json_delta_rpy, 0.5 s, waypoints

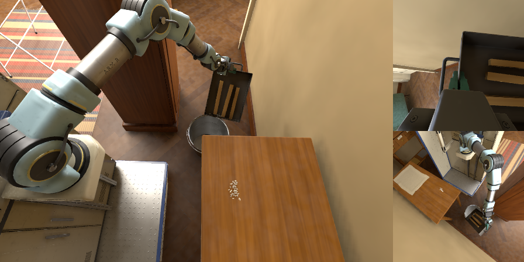R 750 -671 639, 44 -57 -69, -76 17 -63, 3. Camera 38 -471 1379, 43 -1 -90, 2 -100 2

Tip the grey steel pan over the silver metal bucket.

{"arm": {"position": {"x": 7.6, "y": 35.1, "z": -47.2}, "rotation": {"roll": -4.6, "pitch": -19.3, "yaw": 0.9}, "grip": 0.00}}
